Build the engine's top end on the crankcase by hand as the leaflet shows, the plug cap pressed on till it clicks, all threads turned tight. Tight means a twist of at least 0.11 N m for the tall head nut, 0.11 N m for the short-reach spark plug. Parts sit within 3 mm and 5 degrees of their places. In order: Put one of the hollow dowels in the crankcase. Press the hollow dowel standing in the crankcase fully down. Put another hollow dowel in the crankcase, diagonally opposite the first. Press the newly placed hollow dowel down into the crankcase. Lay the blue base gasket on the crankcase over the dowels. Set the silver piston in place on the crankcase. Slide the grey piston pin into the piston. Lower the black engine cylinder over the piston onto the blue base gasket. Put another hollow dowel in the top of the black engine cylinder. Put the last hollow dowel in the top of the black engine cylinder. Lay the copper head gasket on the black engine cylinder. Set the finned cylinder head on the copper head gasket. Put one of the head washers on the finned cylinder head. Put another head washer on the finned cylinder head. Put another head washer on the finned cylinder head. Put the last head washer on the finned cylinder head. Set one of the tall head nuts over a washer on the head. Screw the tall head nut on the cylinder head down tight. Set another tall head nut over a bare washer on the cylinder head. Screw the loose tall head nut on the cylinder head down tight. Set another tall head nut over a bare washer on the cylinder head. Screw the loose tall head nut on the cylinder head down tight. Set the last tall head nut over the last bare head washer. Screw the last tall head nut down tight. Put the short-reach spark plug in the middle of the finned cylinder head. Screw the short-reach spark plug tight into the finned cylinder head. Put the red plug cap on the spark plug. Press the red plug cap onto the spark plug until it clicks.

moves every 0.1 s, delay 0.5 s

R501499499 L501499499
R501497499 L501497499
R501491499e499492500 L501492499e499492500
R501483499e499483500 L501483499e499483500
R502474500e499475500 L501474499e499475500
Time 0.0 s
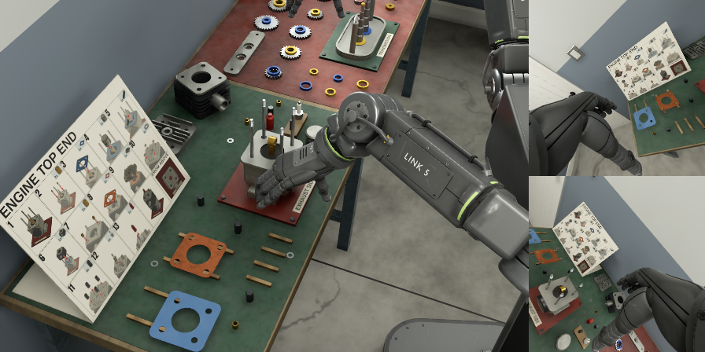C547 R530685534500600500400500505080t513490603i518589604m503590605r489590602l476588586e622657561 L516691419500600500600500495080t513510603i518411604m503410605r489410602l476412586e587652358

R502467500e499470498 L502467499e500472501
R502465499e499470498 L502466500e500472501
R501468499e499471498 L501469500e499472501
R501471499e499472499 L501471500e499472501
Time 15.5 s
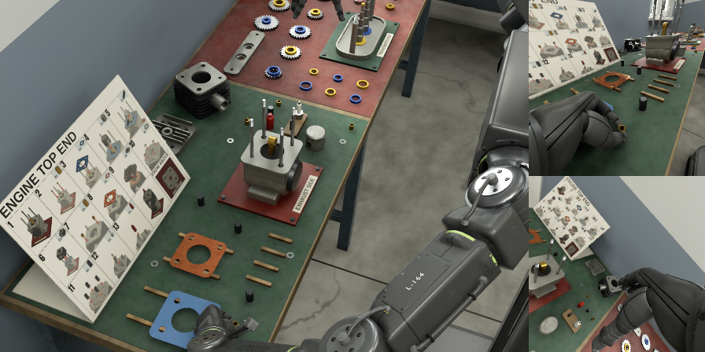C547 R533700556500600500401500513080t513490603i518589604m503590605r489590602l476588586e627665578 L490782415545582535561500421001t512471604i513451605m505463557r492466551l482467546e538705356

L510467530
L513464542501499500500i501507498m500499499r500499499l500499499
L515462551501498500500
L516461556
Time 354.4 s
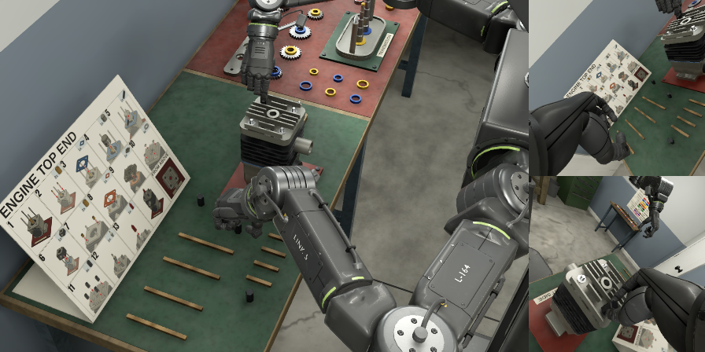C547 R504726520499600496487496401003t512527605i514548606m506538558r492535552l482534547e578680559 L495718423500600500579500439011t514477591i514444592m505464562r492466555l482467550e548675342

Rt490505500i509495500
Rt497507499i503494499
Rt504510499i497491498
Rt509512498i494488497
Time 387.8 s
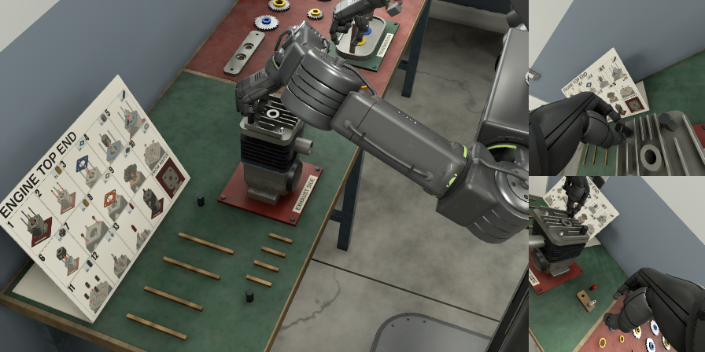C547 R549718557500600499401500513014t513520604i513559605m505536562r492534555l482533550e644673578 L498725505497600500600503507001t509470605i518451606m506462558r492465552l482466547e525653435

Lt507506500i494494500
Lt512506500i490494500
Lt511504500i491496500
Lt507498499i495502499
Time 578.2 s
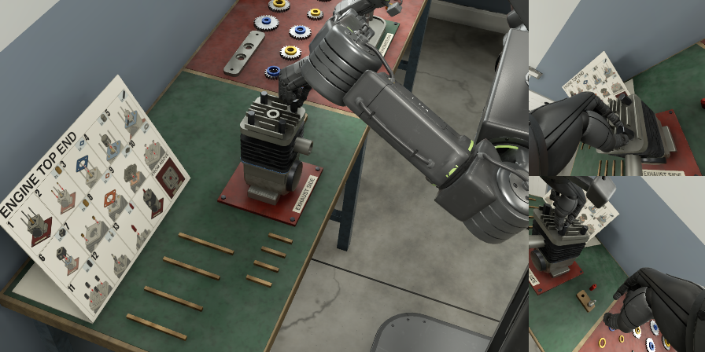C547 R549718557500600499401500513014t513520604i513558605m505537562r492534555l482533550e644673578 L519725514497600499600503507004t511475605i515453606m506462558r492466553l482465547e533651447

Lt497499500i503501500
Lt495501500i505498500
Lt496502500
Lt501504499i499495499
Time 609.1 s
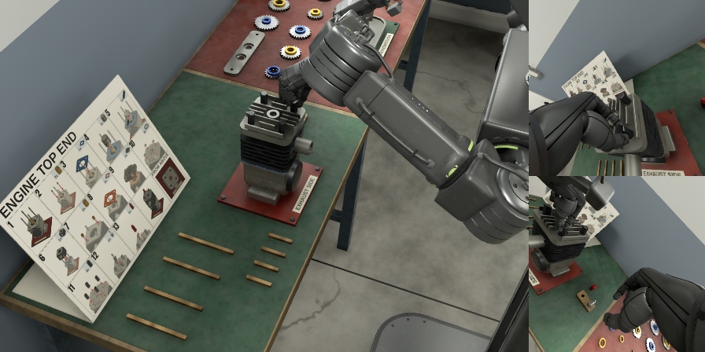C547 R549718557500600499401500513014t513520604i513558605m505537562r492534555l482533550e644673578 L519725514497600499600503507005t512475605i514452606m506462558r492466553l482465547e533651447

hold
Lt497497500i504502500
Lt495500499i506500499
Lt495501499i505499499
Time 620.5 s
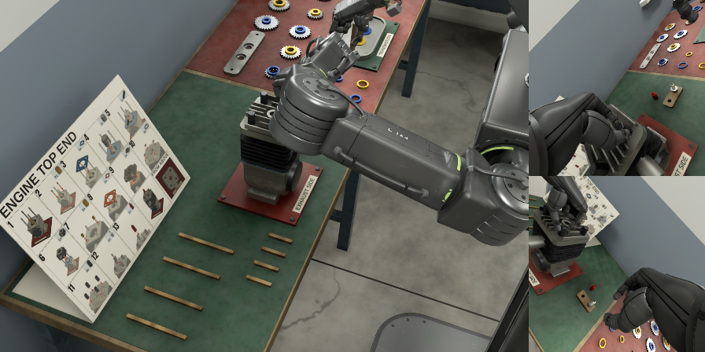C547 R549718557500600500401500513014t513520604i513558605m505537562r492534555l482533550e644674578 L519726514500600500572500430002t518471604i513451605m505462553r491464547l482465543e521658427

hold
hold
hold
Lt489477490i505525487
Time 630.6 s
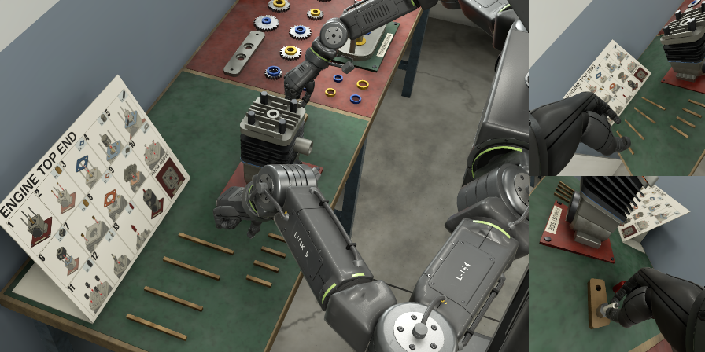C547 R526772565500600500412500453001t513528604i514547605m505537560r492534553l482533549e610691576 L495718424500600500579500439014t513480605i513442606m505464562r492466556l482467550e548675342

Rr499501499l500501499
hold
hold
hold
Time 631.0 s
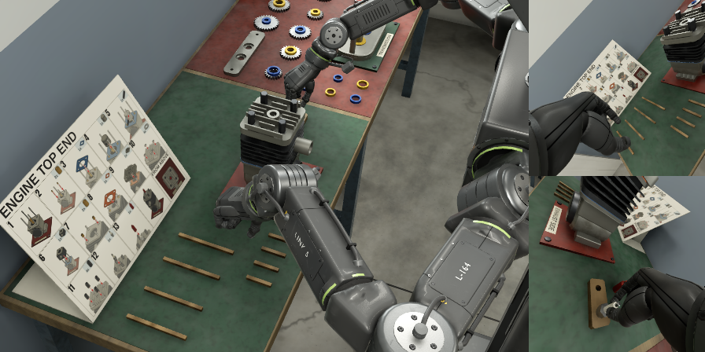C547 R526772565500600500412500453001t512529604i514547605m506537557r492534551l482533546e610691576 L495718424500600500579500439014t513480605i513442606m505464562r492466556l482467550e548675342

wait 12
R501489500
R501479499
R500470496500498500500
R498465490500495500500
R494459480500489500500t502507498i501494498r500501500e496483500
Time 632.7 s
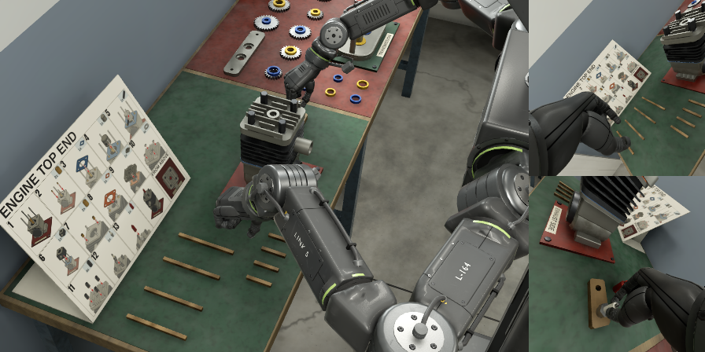C547 R526772565500600500412500453001t513528604i513547605m506537556r491534550l482534545e610691576 L495718424500600500579500439014t513480605i513442606m505464562r492466556l482467550e548675342

R491454471500484500500t502508498i501493498r500501499e492482499
R489449464500480500500t501509497i501492497m500501498l500501499e487480498
R489446460500478500500t501510497i501490497r500501498
R489443459499477500500t501511496i502489496l500501498
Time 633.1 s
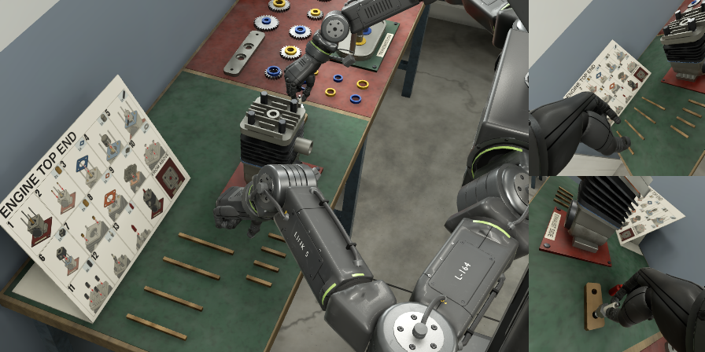C547 R526765564500600501412500452001t513528604i513547605m506537556r491534550l482534545e611688577 L495718424500600500579500439014t513480605i513442606m505464562r492466556l482467550e548675342

R489443459499477499500m500500499
R488444459499477499500m500500499
R488444458500477500500i502489496e471480487
R488444458500477500500e468478484
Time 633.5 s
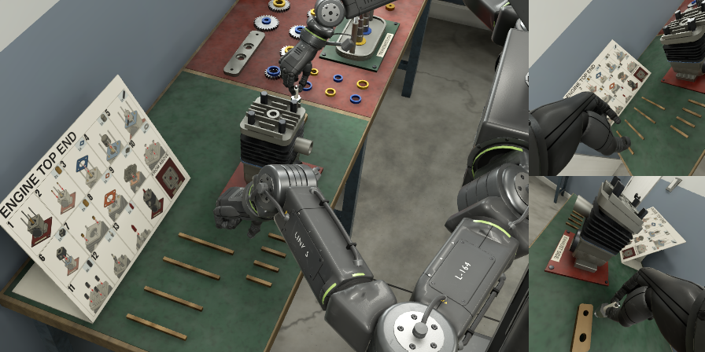C547 R523751555500600501422500437001t513529604i513547605m506537555r492535549l482535544e610683577 L495718424500600500579500439014t513480605i513442606m505464562r492466556l482467550e548674342

R488445457500477500500e466478481
R487452454499477500500e464482478
R486461449499477500500e461486474
R484473446499478500500e458491470
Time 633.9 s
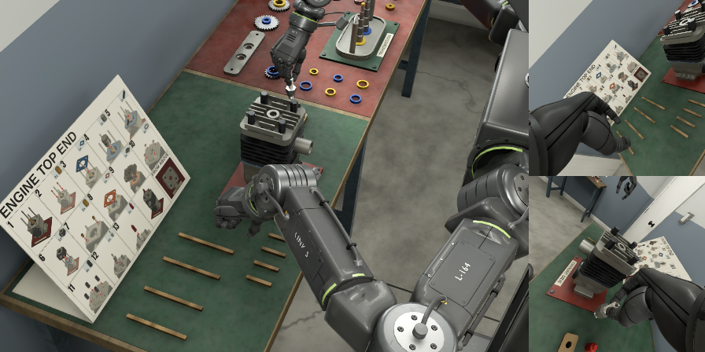C547 R519732542500600500441500419001t513529604i514547605m506538553r492536548l482535543e603677575 L495718424500600500579500439014t513480605i513442606m505464562r492466556l482467550e548675342

R484485446500479500500e459496468
R488499457500485500500e468501474
R494510473500491500500
R498510487
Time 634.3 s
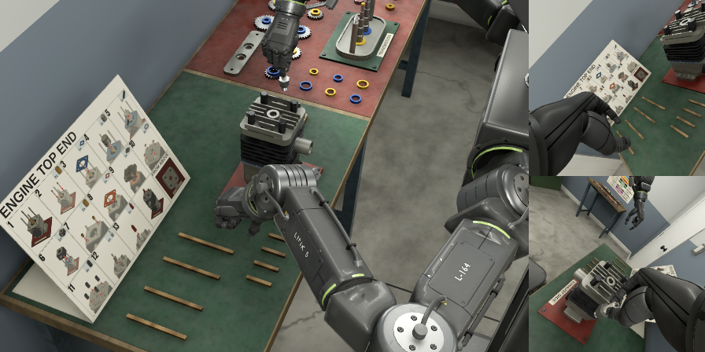C547 R514715528500600500464500407001t513529604i514547605m506538553r492536548l482535543e593670569 L495718424500600500579500439014t513480605i513442606m505464562r492466556l482467550e548675342

Rt502509497i501490496r500501499
Rt502505499i500494498
Rt502504499i500495498m500500501r500500501l500499501
R501500500m500499502r500499502
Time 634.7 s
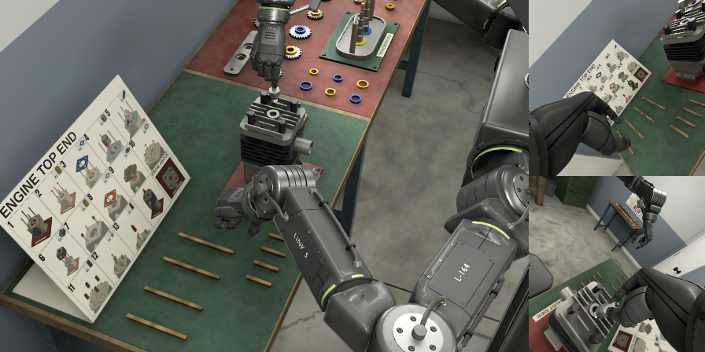C547 R509711511500600500485500401001t513529604i514547606m506538553r492536548l482535543e580668560 L495718424500600500579500439014t513480605i513442606m505464562r492466556l482467550e548675342

Ri501496499l501499502
hold
R502500501500499500500
hold
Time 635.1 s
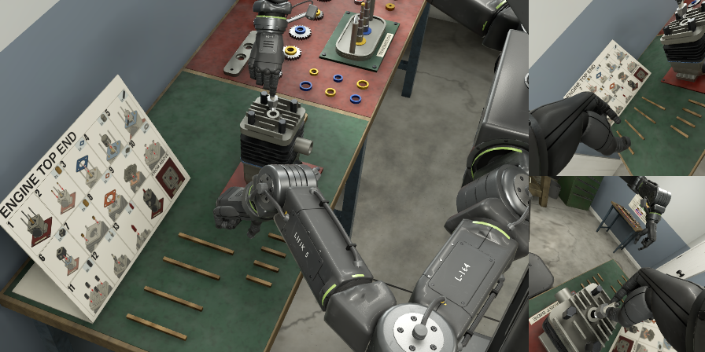C547 R509713509500600500487500401001t513528604i513547605m506538553r492536547l482535543e578669558 L495718424500600500579500439014t513480605i513442606m505464562r492466556l482467550e548675342

hold
hold
hold
R502500500499500501500
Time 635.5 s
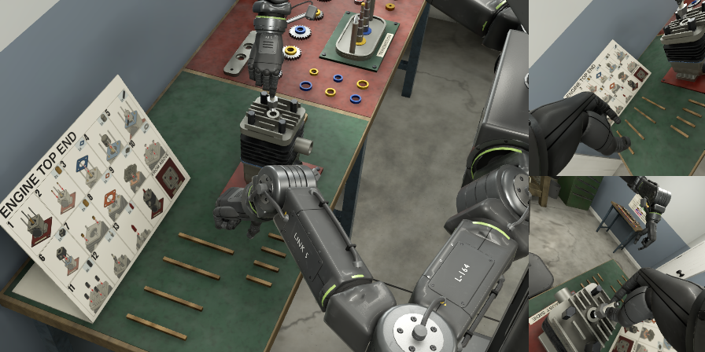C547 R508713509500600500487500401001t514528604i514548606m506537555r492535549l482534545e578669558 L495718424500600500579500439014t513480605i513442606m505464562r492466556l482467550e548675342

R503501500499500502500
R503502501498500502500
R503502501498500502500
R503502501498500502500
R503502501499500502500
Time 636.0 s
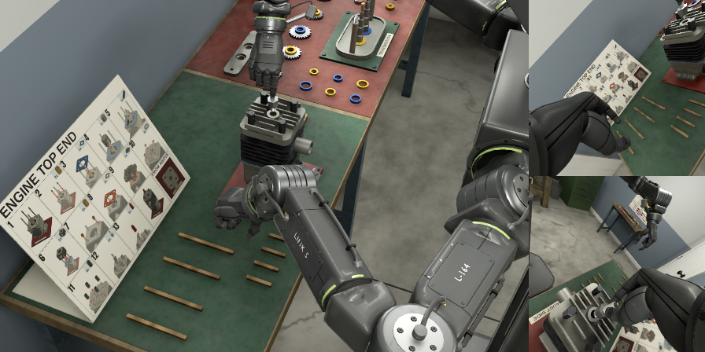C547 R509714509500600500488500401001t514528604i514548606m506537555r492535549l482534545e578669558 L495718424500600500579500439014t513480605i513442606m505464562r492466556l482467550e548675342

R503503500499500502500
R502504500
R502505500t499505499i500494498m500500501r500500501
R502505501
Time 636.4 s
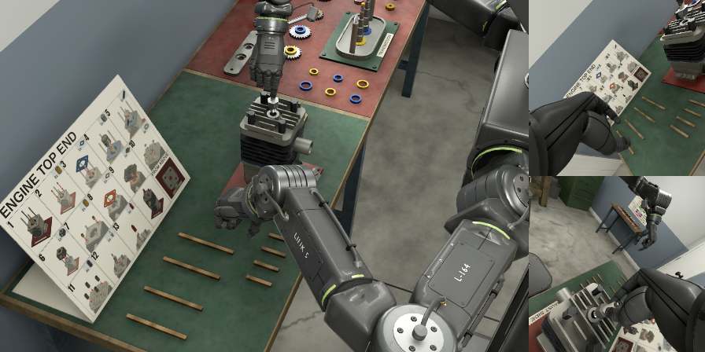C547 R509714509499600498488498401001t514528604i514548606m506537555r492535549l482534545e579670559 L495718424500600500579500439014t513480605i513442606m505464562r492466556l482467550e548675342

R502505501
R502505501
R501504500
R501504500
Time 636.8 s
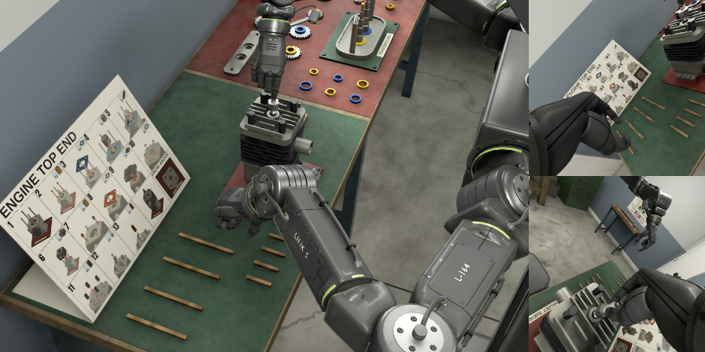C547 R509715509496600497488497401001t514528604i514548606m506537555r492535549l482534545e580671560 L495718424500600500579500439014t513480605i513442606m505464562r492466556l482467550e548675342

hold
R501499500t501506498i501494498
Rt501507498i501493498r500500499
Rm500500499
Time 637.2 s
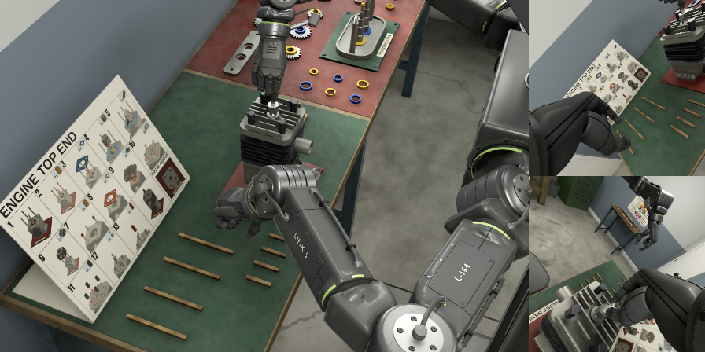C547 R509717509496600497488496401001t512528604i513547606m506537556r492535550l482534545e580672560 L495718424500600500579500439014t513480605i513442606m505464562r492466556l482467550e548675342

Rt501507498l500500499
hold
hold
Rt501511496i502489496
Rt500502499i500498499m500500501r500500501l500500501
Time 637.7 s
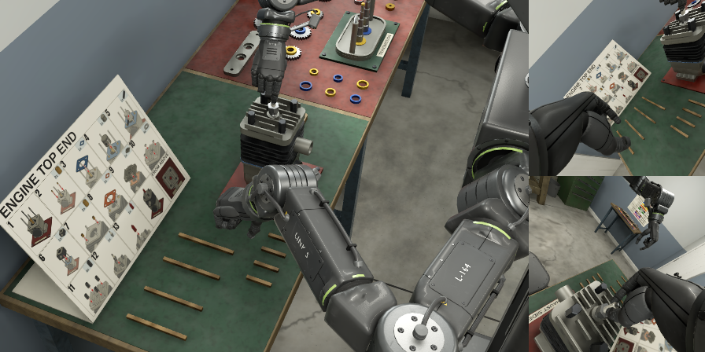C547 R509718509496600497488496401001t513528604i513547606m506537556r492535549l482534545e580672560 L495718424500600500579500439014t513480605i513442606m505464562r492466556l482467550e548675342

Rt500495500i500505500m500500502r500500502l500500502
Rt498496500i502505500m500500503r500500503
Rt494498500i505503500l500500502
Rt491502500i508498500m500500502
Rt491504500i508496500m500500502r500499501
Rt496506500i504495500r500499501l501499501
Rt503508500i499492499r500500501
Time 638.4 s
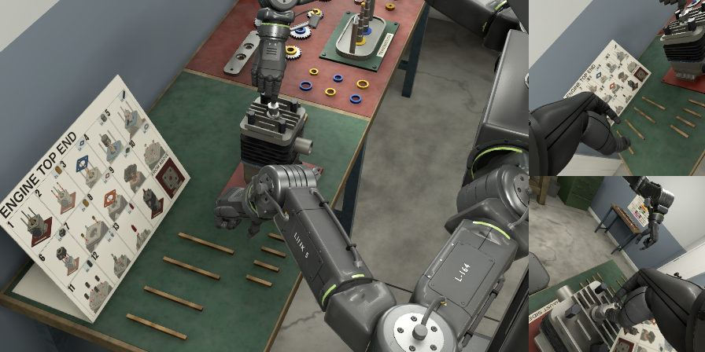C547 R509718509496600497488496401004t513526604i514549605m506537557r492535550l482534546e580672560 L495718424500600500579500439014t513480605i513442606m505464562r492466556l482467550e548675342

Rt508511499i495489497m500500501r500500501
Rt510511498i495488496l500500501
Rt510506499i497493498r500500501
Rt510506498i497493497
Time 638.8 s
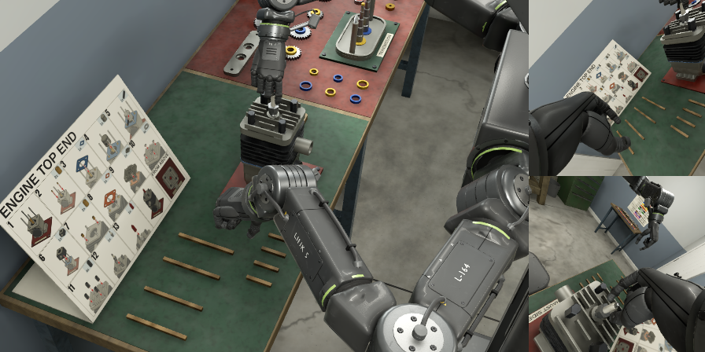C547 R509718509496600497488496401002t503527604i523548606m506537559r492535552l482534547e580672560 L495718424500600500579500439014t513480605i513442606m505464562r492466556l482467550e548675342

Rt509506498
Rt509508497i497493496m500500501
Rt509509497i497493496
Ri497492496
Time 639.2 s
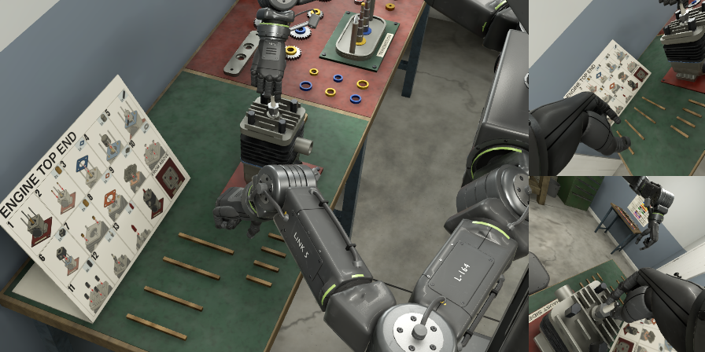C547 R509718509496600497488496401000t505532605i520542605m506537560r492535553l482533548e580672560 L495718424500600500579500439014t513480605i513442606m505464562r492466556l482467550e548675342

Rt509511496
hold
Rt509512496
Rt506498500i498504500
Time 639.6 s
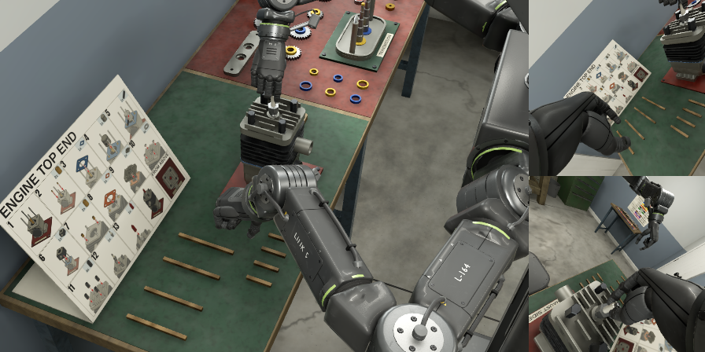C547 R509718509496600497488496401000t507530604i519543605m506537561r492535554l482533549e580672560 L495718424500600500579500439014t513480605i513442606m505464562r492466556l482467550e548675342

Rt505495500i497506500
Rt503496500i498505500
Rt497498500i503503500
Rt492501500i507499500
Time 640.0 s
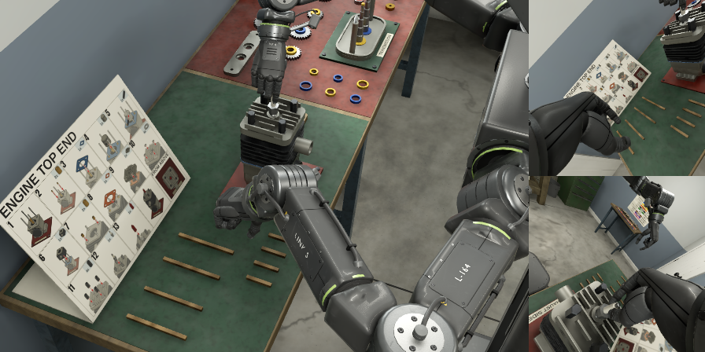C547 R509718509496600497488496401000t509529604i516545605m506537561r492535554l482533549e580673560 L495718424500600500579500439014t513480605i513442606m505464562r492466556l482467550e548675342

Rt490504500i509496500
Rt493505500i506495500
Rt499507499i501494499
Rt506510499i496490498
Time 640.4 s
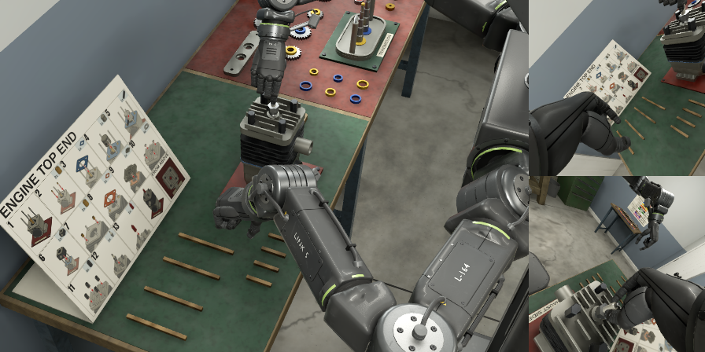C547 R509718509496600497488496401006t513525604i513550605m506537561r492535554l482533549e580672560 L495718424500600500579500439014t513480605i513442606m505464562r492466556l482467550e548675342

Rt509511498i495488496
Rt510507499i496493498
hold
R502500500t509507498
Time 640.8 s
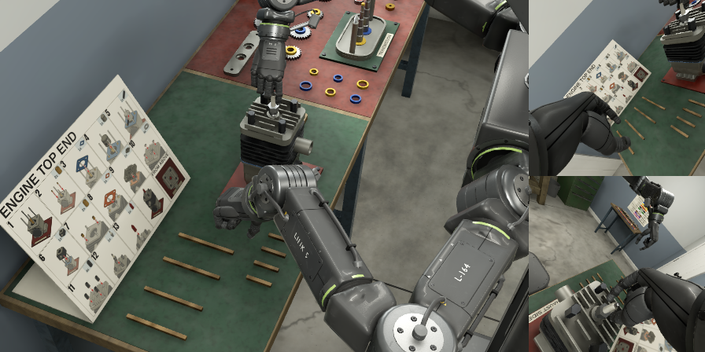C547 R509718509496600497488496401001t503528604i523547606m506537561r492535554l482533549e580672560 L495718424500600500579500439014t513480605i513442606m505464562r492466556l482467550e548675342

Rt510508498i498493497
Rt510509497i498492496
Rt510510497
Rt510511496i498491496
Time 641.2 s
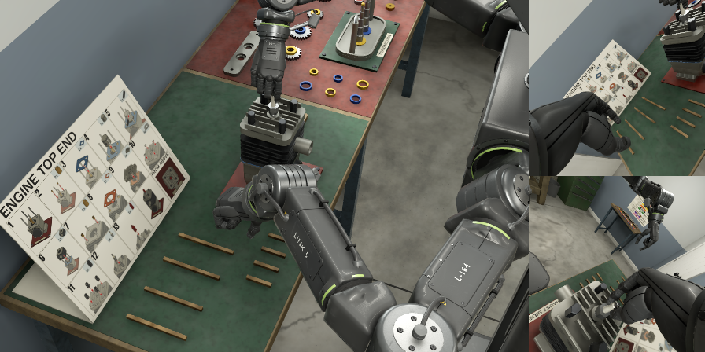C547 R509718509496600497488496401000t506531604i519543606m506537561r492535554l482533549e580672560 L495718424500600500579500439014t513480605i513442606m505464562r492466556l482467550e548675342

hold
hold
Rt505499500i499502500
Rt504496500i499505500
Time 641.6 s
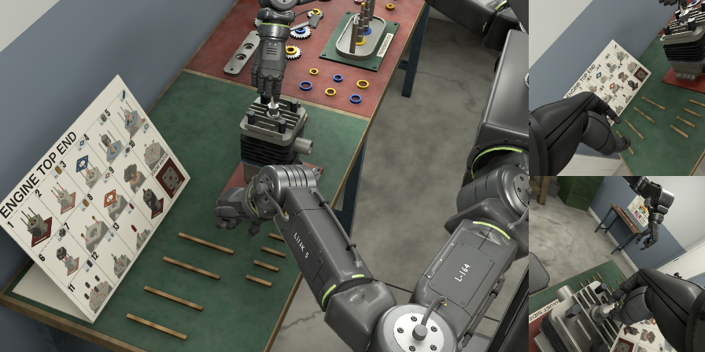C547 R509718509496600497488496401000t507530604i517544606m506537561r492535554l482533549e580672560 L495718424500600500579500439014t513480605i513442606m505464562r492466556l482467550e548675342

Rt503496500i499505500
Rt499497500i502504500
Rt494500500i506501500
Rt491503500i509497500
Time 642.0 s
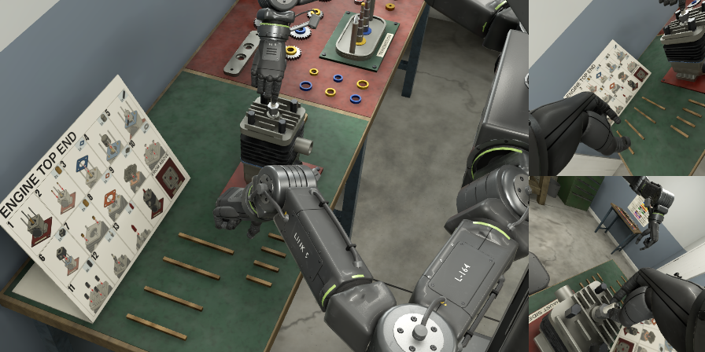C547 R509718509496600497488496401000t510528604i514546606m506537561r492535554l482533549e580673560 L495718424500600500579500439014t513480605i513442606m505464562r492466556l482467550e548675342

Rt491505500i508495500
Rt496506500i503494500
Rt503509499i497491498
Rt509511498i495488496
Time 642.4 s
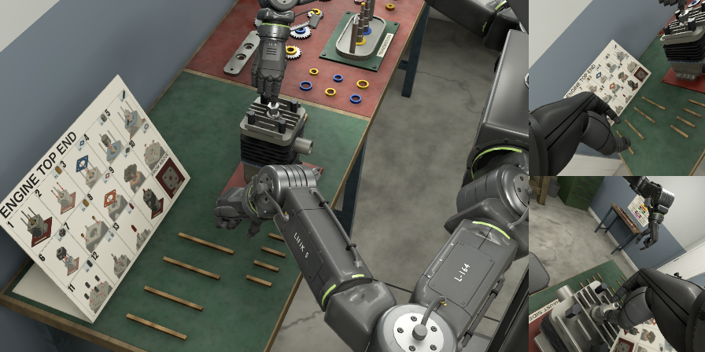C547 R509718509496600497488496401007t512524605i515551606m506537561r492535554l482533549e580673560 L495718424500600500579500439014t513480605i513442606m505464562r492466556l482467550e548675342

Rt511507499i496491497
Ri497494498
Rt509507498i496494497
hold
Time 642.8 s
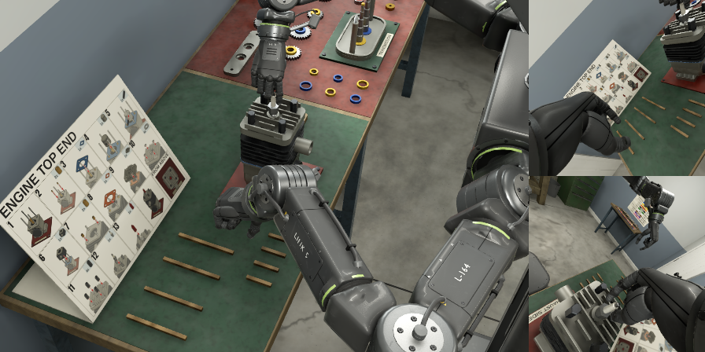C547 R509718509496600497488496401000t503529605i523546606m506537561r492535554l482533549e580673560 L495718424500600500579500439014t513480605i513442606m505464562r492466556l482467550e548675342

Rt509509497
Rt510510497i498492497
Rt510511496i498492496
Ri498491496
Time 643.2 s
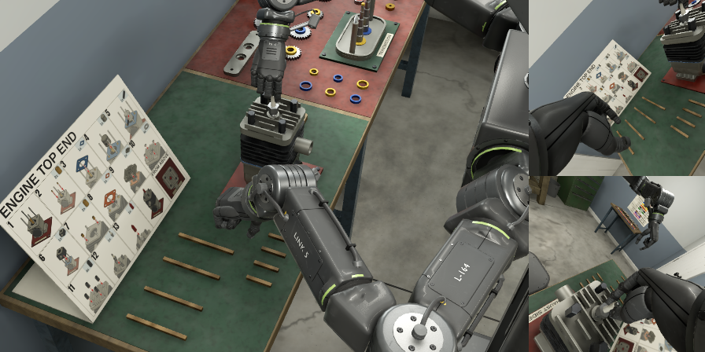C547 R509718509496600497488496401000t507531605i520543605m506537561r492535554l482533549e580672560 L495718424500600500579500439014t513480605i513442606m505464562r492466556l482467550e548675342

hold
Rt505500500i499502500
Rt504498500i500504500
Rt502496500i499505500
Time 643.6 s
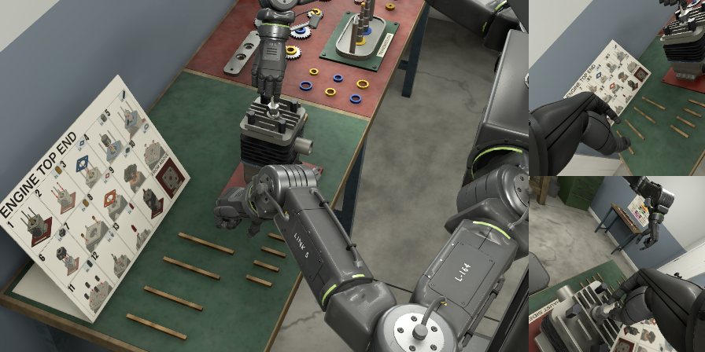C547 R509718509496600497488496401000t507530604i517544606m506537561r492535554l482533549e580673560 L495718424500600500579500439014t513480605i513442606m505464562r492466556l482467550e548675342

Rt500497500i500504500
Rt495498500i504502500
Rt491502500i508498500
Rt490504500i509496500
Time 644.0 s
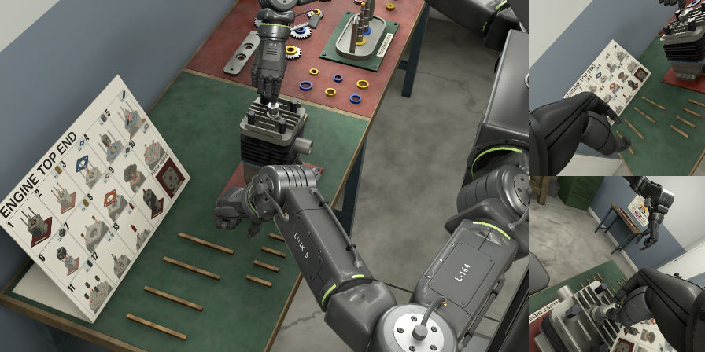C547 R509718509496600497488496401002t512527605i514547606m506537561r492535554l482533549e580673560 L495718424500600500579500439014t513480605i513442606m505464562r492466556l482467550e548675342

Rt494506500i505494500
Rt501508499i500493499
Rt508510498i496489497
Rt510511498i495488496
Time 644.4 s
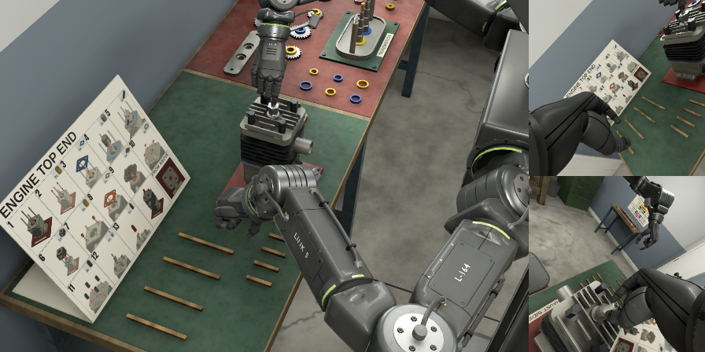C547 R509718509496600497488496401007t510524605i516551606m506537561r492535554l482533549e580672560 L495718424500600500579500439014t513480605i513442606m505464562r492466556l482467550e548675342

Rt510506499i496493498
hold
Rt510507498i497494497
Rt510509497
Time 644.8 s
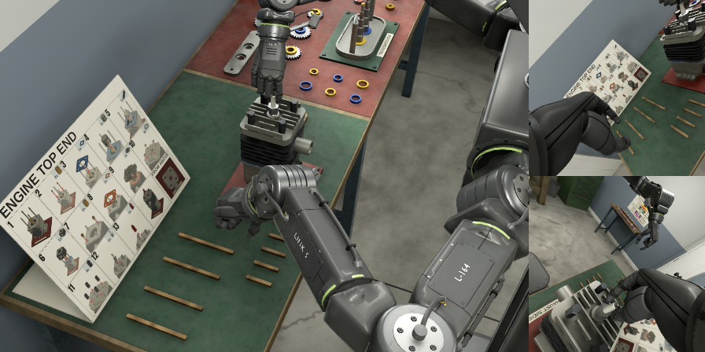C547 R509718509496600497488496401000t504531605i522544605m506537561r492535554l482533549e580673560 L495718424500600500579500439014t513480605i513442606m505464562r492466556l482467550e548675342

Ri498492496
Rt510511496
Ri498491496
hold
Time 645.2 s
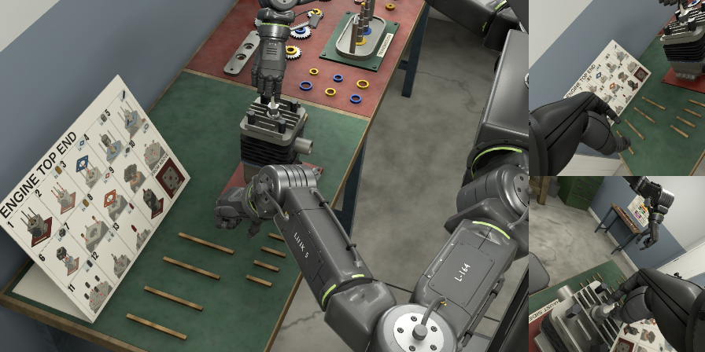C547 R509718509496600497488496401000t506530605i519543606m506537561r492535554l482533549e580672560 L495718424500600500579500439014t513480605i513442606m505464562r492466556l482467550e548675342

hold
Rt504499500i499502500
Rt503496500i499505500
Rt502496500i499505500
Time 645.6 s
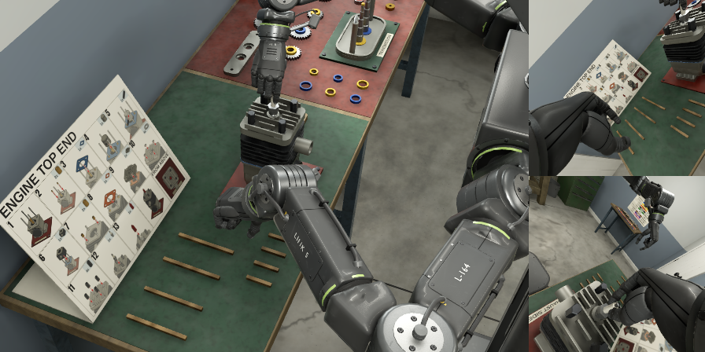C547 R509718509496600497488496401000t508529604i517545606m506537561r492535554l482533549e580673560 L495718424500600500579500439014t513480605i513442606m505464562r492466556l482467550e548675342

Rt497497500i502503500
Rt493500500i507500500
Rt490503500i509497500
Rt492505500i508496500
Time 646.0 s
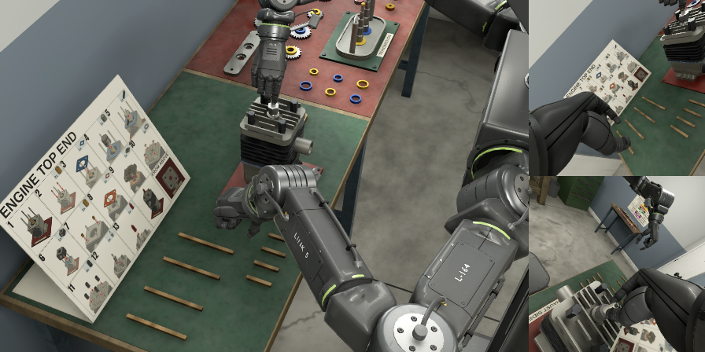C547 R509718509496600497488496401002t512527605i514547606m506537561r492535554l482533549e580673560 L495718424500600500579500439014t513480605i513442606m505464562r492466556l482467550e548675342

Rt498507499i502494499
Rt505510499i497491498
Rt509511498i494488496
Rt510507499i495492498
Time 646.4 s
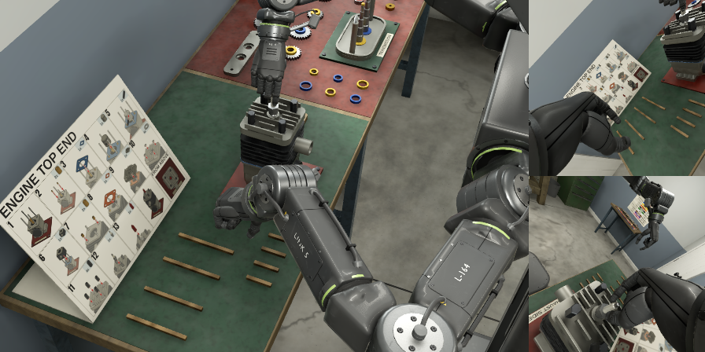C547 R509718509496600497488496401006t508524605i518550606m506537561r492535554l482533549e580673560 L495718424500600500579500439014t513480605i513442606m505464562r492466556l482467550e548675342

Ri497494498
hold
Rt509508498i498494497
Ri498493497
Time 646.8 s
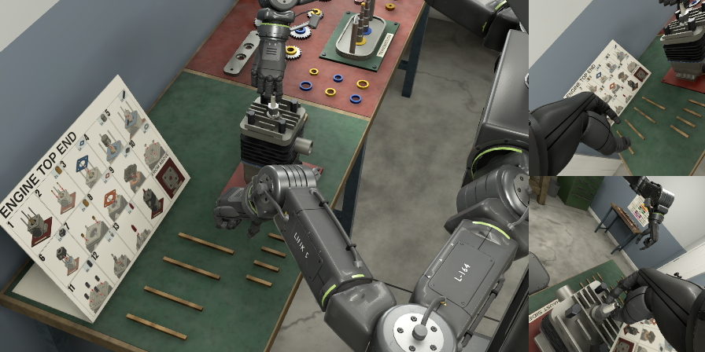C547 R509718509496600497488496401000t505531604i521542605m506537561r492535554l482533549e580673560 L495718424500600500579500439014t513480605i513442606m505464562r492466556l482467550e548675342

Rt510509497
Ri498492496
Rt510510496
hold
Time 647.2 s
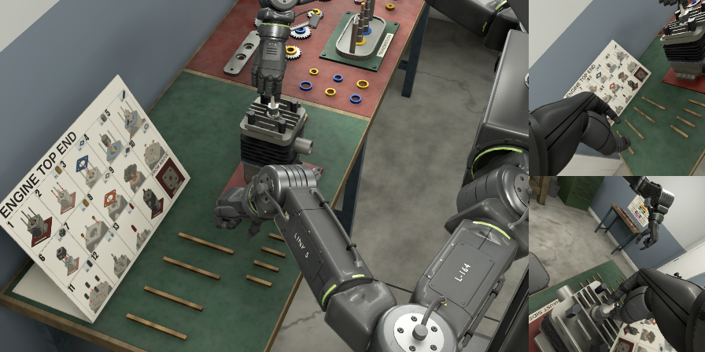C547 R509718509496600497488496401000t506530605i519543605m506537561r492535554l482533549e580672560 L495718424500600500579500439014t513480605i513442606m505464562r492466556l482467550e548675342

Rt503500500i499502500
Rt501497500i500505500
Rt500496500i500506500
Rt499497500i502504500
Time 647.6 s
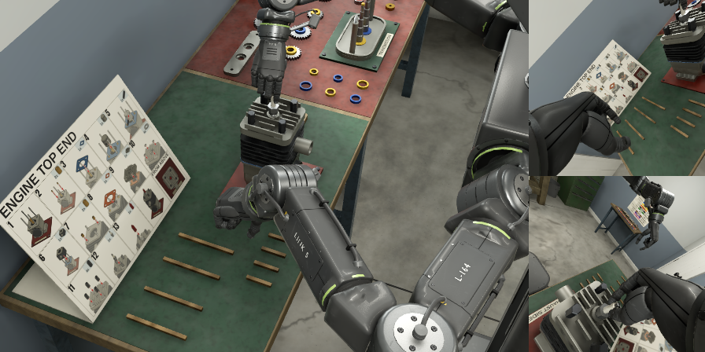C547 R509718509496600497488496401000t508529605i517544605m506537561r492535554l482533549e580673560 L495718424500600500579500439014t513480605i513442606m505464562r492466556l482467550e548675342

Rt496499500i505501500
Rt494502500i507497500
Rt493504500i506496500
Rt497506500i503495500
